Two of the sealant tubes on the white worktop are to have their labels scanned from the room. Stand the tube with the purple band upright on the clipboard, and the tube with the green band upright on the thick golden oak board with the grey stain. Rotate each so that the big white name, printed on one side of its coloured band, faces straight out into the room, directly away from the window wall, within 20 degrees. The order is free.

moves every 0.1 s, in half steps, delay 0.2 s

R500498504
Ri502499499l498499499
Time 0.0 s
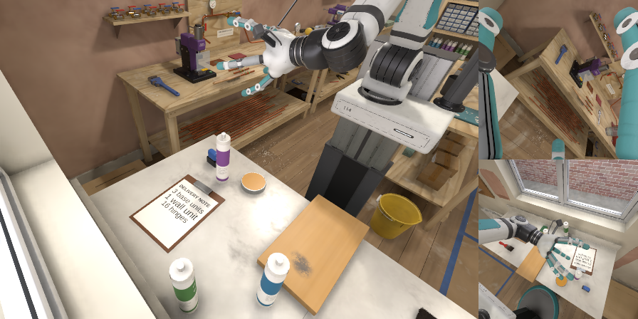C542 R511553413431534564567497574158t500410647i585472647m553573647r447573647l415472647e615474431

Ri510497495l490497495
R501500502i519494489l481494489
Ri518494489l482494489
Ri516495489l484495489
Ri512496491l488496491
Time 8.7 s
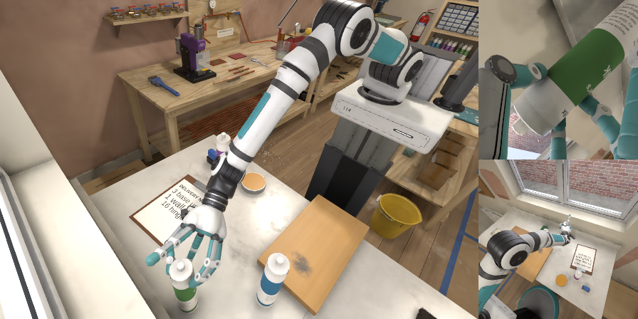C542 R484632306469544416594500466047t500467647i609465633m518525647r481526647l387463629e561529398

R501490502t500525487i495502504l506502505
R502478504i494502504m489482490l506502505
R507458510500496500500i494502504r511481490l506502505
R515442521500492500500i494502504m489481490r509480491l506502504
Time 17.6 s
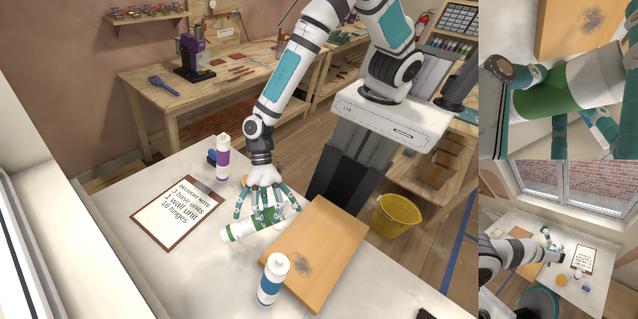C542 R533640352517577438492439421042t500468646i595470643m515525645r485523645l410471644e568504414

R486470480484530486500t500525488i496501502m500479492r500485494
R483470479484530486500
R481470480483530484500t500525487m501479492r499485494
R478472482483532484500
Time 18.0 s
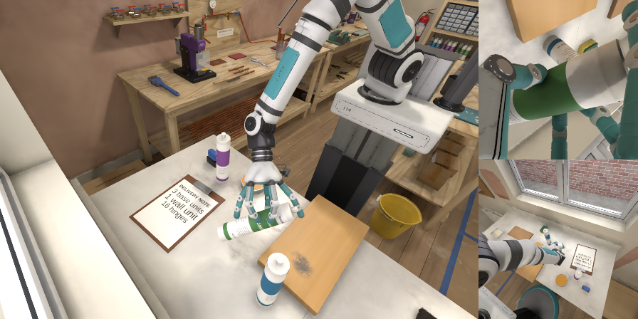C542 R530634347510567427466433434042t500468646i592471644m515524645r485523645l411471645e569503415

R476472483484530486500m502479492r498485494
R474472484484530486500
R472472485481530485500r497485495
R470474486481530485500
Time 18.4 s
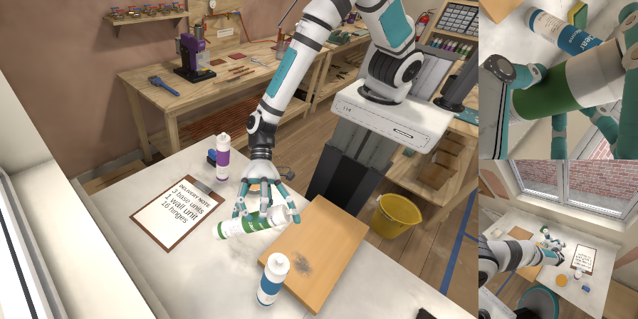C542 R525628342499557418444432453042t500468646i589471645m516524645r485522644l411471645e569503415

R468474489480530488500
R466474490480530488500m503480492r496486495
R465476493480530488500
R463478494480530488500
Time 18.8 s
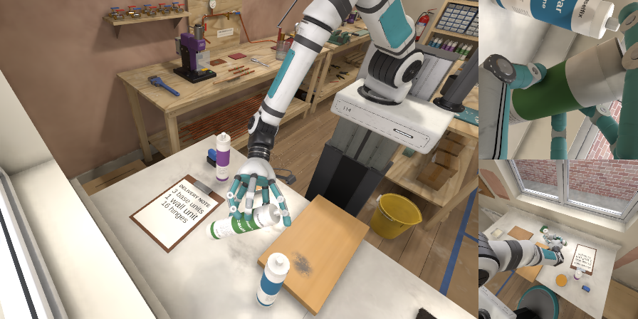C542 R517623339486546413428434477042t500468647i589471645m516524645r485522644l411471645e569503415

R462480497480530488500m504479493r495486496
R461480497480532488500
R462480499480532488500
R462482504479530490500
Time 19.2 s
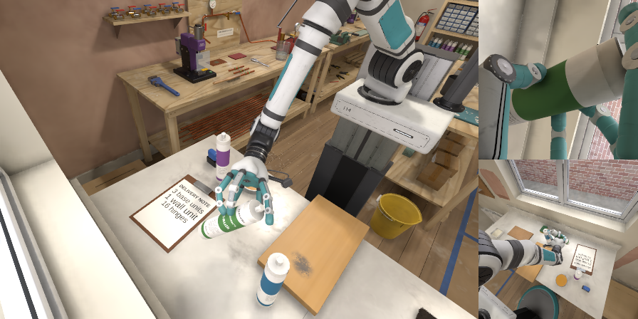C542 R510619337472537411420440500042t500467647i589471645m516523645r484522644l411471645e568504413

R461486506479530490500t500526486m505479492r494486496
R461488506479530490500
R462490508479530490500
R462492510479530490500
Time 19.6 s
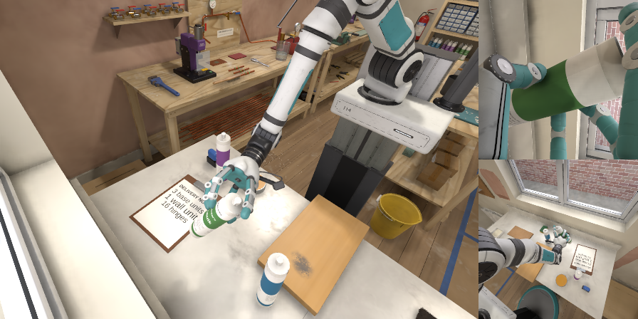C542 R499615337452526416419451531043t500467647i589471645m516523645r484522645l411471645e568506411

R463496512478530491500
R466500513478530491500
R470504515478532491500
R471506514479532493500
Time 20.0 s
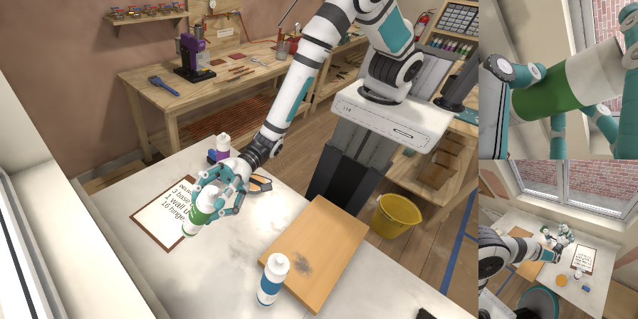C542 R490614339436518426425464556043t500467646i589471645m516523645r484522645l411471645e567510408

R473510513479530493500t500527486m506480493r493486496
R477518512479530493500
R484528508478532496500
R491538500478532496500
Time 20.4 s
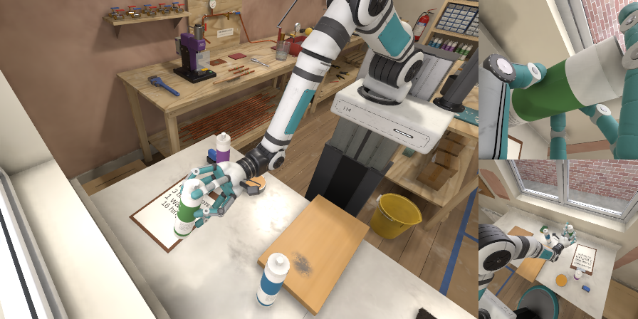C542 R482616342421511440439480577043t500467646i589471645m517523645r484522645l411471645e566515403

R503548483479524495500
R515556463485514496500
R519554461490506498500
R515544472
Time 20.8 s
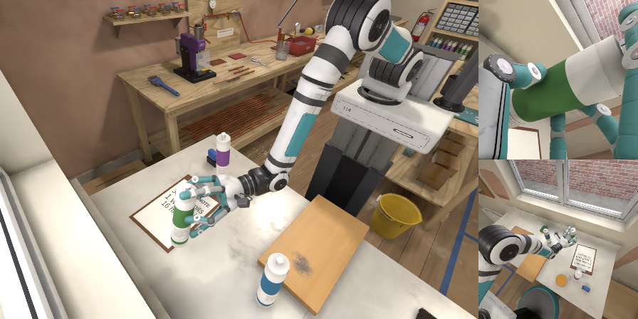C542 R479624342410506457457496590043t500467646i589471645m517523645r483522645l411471645e566526393

R510530488
R504522500
R501512502
Rr493485496
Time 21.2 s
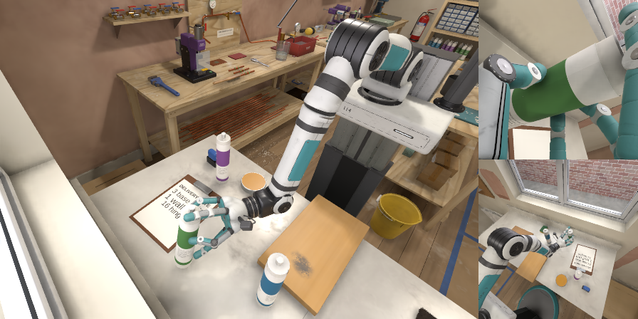C542 R482635335409505460460500592043t500467646i589471645m517523645r483522645l411471645e567536387

R501498502
hold
hold
R502498504502500495500
R503502505504500489500
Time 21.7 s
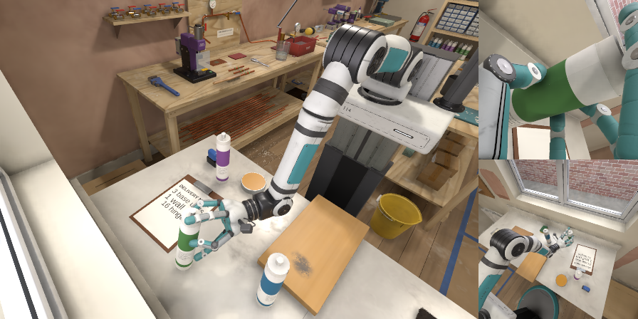C542 R482637335409505459459500591044t500467646i589471645m517523645r483522645l411471645e567538386

R504504504507500487500
R504504504507500487500
R504504504506500486500
R504504504506500486500
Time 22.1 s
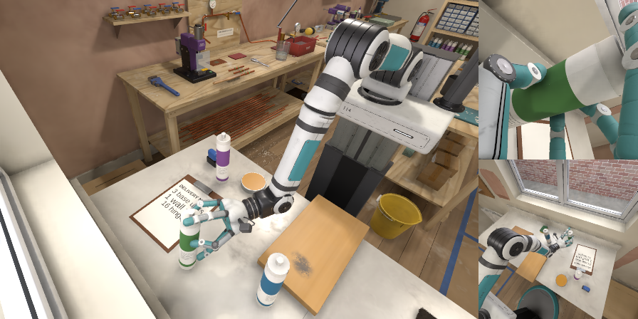C542 R483638335409513460459500591044t500467646i589471645m517523645r482522645l411471645e567535387

R503504505504500489500
R502506504
hold
R501500502500500500500
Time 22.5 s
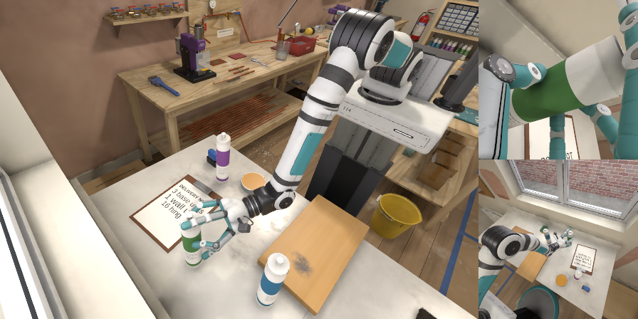C542 R484640336411523461459500591044t500467646i589471645m517523645r482522645l411471645e568531388

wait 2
Rt500519492m501488496r497491498
R502500504t500505498m501497499r499498499
Rt500499500m501500500r499500500
Rm501500500r499500500
R502498504t500499500m501500500r499501500
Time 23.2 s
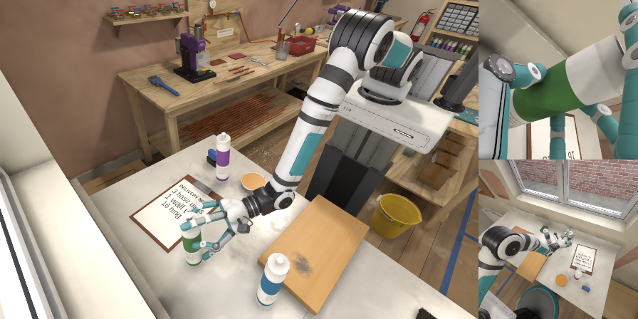C542 R484641336411524461459500591045t500467647i589471645m517524646r483523645l411471645e568532388

Rr498501500
Rt500497500i502500499m503503500r496504501l498499499
Rt500493500i511497494m506508500r495508501l490497495
Rt500490500i515495491m509512500r493510501l487496492
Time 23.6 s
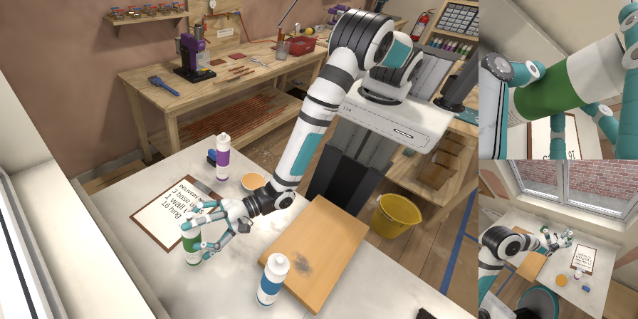C542 R484641336411524461459500591048t500465647i589471645m518525646r482524645l411471645e568532388

R504496504t500489500i517494488m508511501r493512501l487496492
R510496506t500489500i512496491m507510501r493511501l488496492
R519494511t500489499i509497493m506509500r493511500l491497494
R537488520t500493500i505498495l493497494
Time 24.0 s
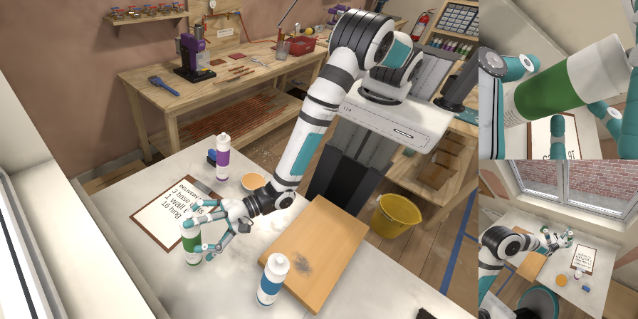C542 R484641336411524461459500591071t500455647i603467637m526536646r475533646l399467638e568531388

R551482526500496500500i503499497m503504500
R546478529503484496500r498502500l497499497
R530476529504472494500i504499496
R516474528504466494500i504499496
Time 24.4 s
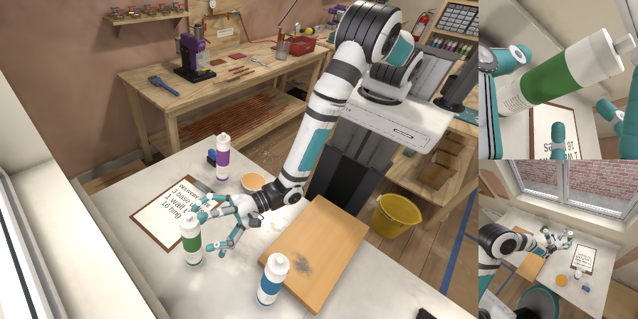C542 R490639339411524460459500591092t500445647i611464631m532543646r469543646l390464632e570527388

R507474528505466493500l497499497
R499472525507464492500
R494472523505464493500
R489474523505464493500
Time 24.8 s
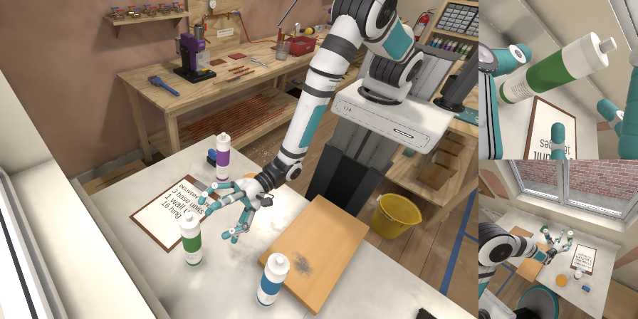C542 R497634344424530442439499579094t500445647i610464632m532544647r467544647l389464631e567517399

R484476522506464495500
R480476519506464495500
R477480516508464494500
R474480515509464496500
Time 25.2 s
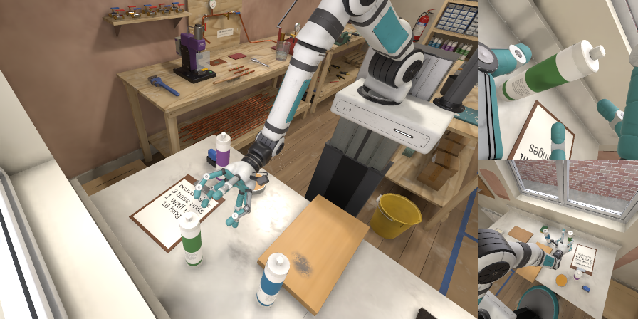C542 R495628348444536425420500560094t500445647i610464632m532544647r467544647l389464631e564511412

R473482513508464498500
R474484511508466498500
R473486509509466496500
R474486506510464497500
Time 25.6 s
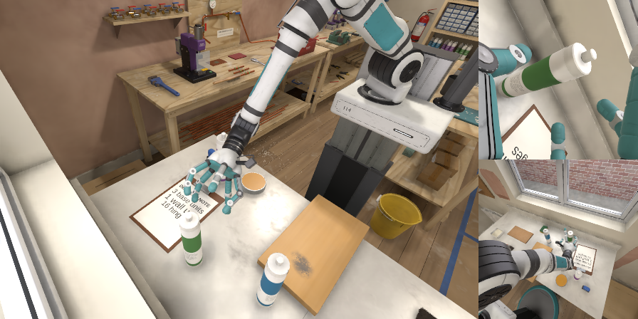C542 R491625351464542417408500540094t500445647i610464632m532544647r467544647l389464631e560510421

R474486506509464500500
R473486505509464500500
R473486505509466500500
R475488504509468500500
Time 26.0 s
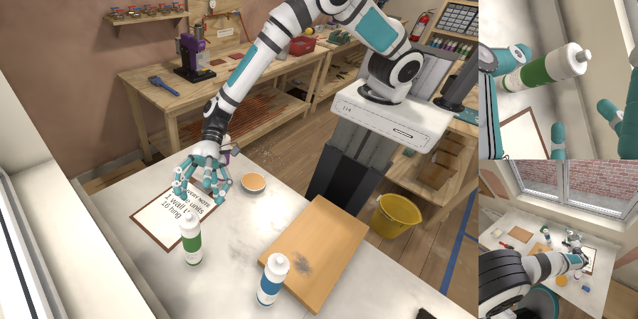C542 R485622352490549413401499511094t500445647i610464632m532544647r467544647l389464631e556515425

R479490504506472499500
R486492503504478500500
R490494503504484500500
R496494500503492501500
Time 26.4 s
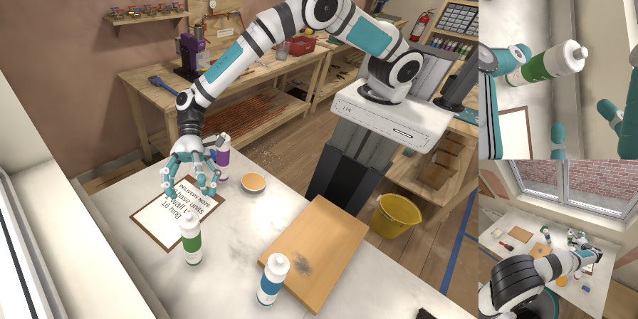C542 R479620353511554416401500487094t500445647i610465632m532544647r467544647l389464631e551524425

R500496500
hold
hold
hold
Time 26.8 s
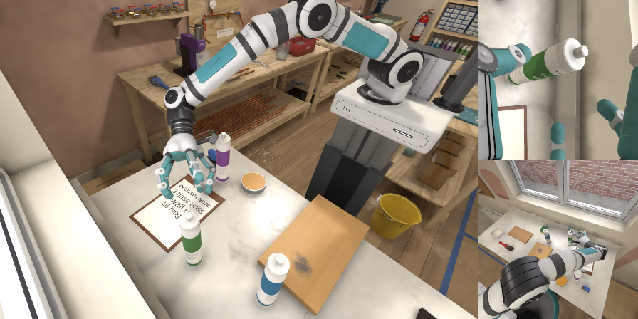C542 R478619353517556419402500479094t500445647i610465632m532544647r467544647l389464631e549527425

hold
R504498500
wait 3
R506508486t500504500i503499497m498497500r502497500l499500498
R509520469t500507500m496494500r504495500
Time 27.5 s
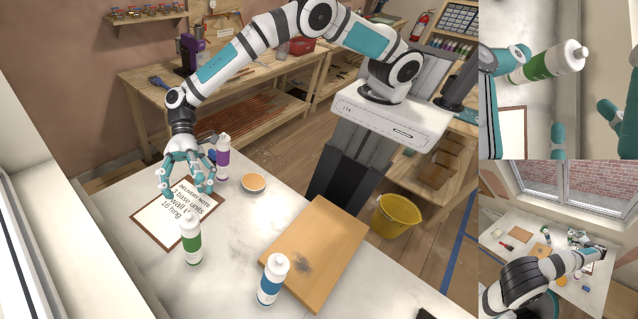C542 R478619353517556419402500480094t500445647i610465632m532544647r467544647l389464631e549527425

R512530453t500510500m494492500r506492500
R513534446t500511500m493491500r507491500
R514532448498500501500t500502500m499499500r501499500
R512528456t500508498i501499499m495494499r504494499l497499497
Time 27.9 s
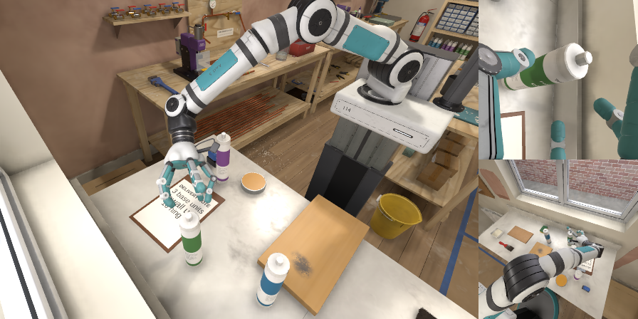C542 R479623349517556419402500479086t500449647i610464632m530541647r470541647l391465632e549530422

R509520469t500502500i503499497m499498500r501499500l496499496
R507512479t500505500m497496500r503496500
R505508488t500503500i502499498m498497500r502498500
R504504494t500513496i499500500m493490497r507490497l498499498
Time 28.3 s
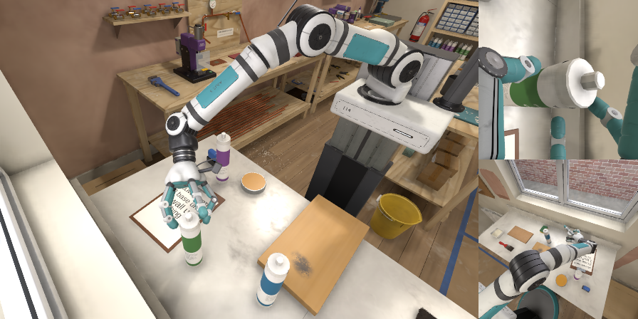C542 R481630337517555418402500479067t500459646i610464631m525534647r475534646l392465633e549536416

Rt500501500i502499498m499499500r501499500l496498496
Rt500497501i503499497r500500501l498499498
Ri504499496
Rl496499496
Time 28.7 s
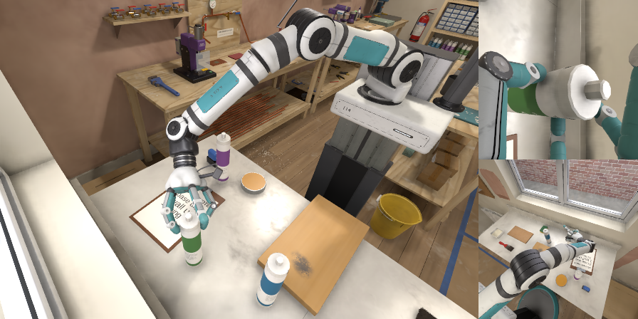C542 R482632335517555418402500479053t500467645i610464632m521528645r479529645l392465633e549537415

Rl496499496
Rt500501500i502499498m500499500r501499500
Rt500504500m498497500r503496500
Rt500505500m497496500
Rt500505500m497496500r503496500
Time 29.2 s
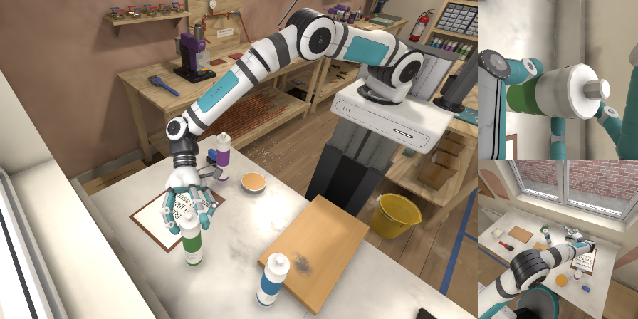C542 R481632335517555418402500479061t500461647i610464632m522531647r477531647l391465633e549537415

Rt500505500m497496500r503496500
Rt500505500m497496500r503496500
R503498501t500499500m497496500r503496500
Rt500502499m499499499r501498499
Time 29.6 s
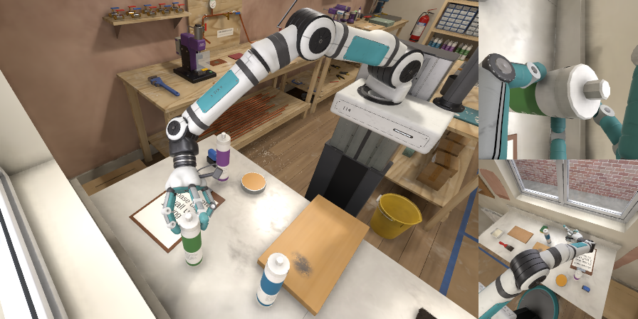C542 R482632335517555418402500479050t500467647i611464631m519527647r481526647l392465633e549537415

Rt500512495i500501500m494492496r506492496l498499498
Rt500522490i497501503m490486492r510486492l501500500
Rt500526487i494502505m488483490r513482489l503501503
R504488503i494502505m489483490l505502504
